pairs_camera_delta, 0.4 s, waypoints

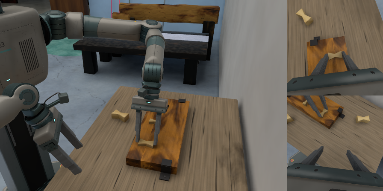R -210 193 765, 42 74 53, 18 50 -85, 100. L 11 171 930, -8 98 16, -96 -12 24, 59. Base. Camera 684, -2 -86 -51

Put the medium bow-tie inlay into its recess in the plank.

R: position x=-1 y=+0 z=-1 | L: position x=+0 y=+3 z=+2 rotation rx=+0.4 ry=-0.4 rz=-0.4 grip=+14 | base forward=+1 left=+0 turn_left=+0.0
